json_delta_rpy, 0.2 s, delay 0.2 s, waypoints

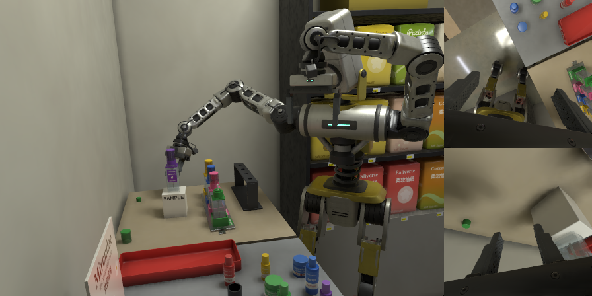R 240 -659 945, 51 -3 -86, 7 100 0, 46. L 404 -10 1237, 0 0 -100, 0 -100 0, 110. Base. Camera 1290 244 1395, -83 -51 -24, -51 86 -5

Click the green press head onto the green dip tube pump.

{"right": {"position": {"x": 26.7, "y": -71.2, "z": -38.6}, "rotation": {"roll": -0.2, "pitch": 3.4, "yaw": -25.7}}, "left": {"position": {"x": 0.1, "y": 0.1, "z": -0.1}}}
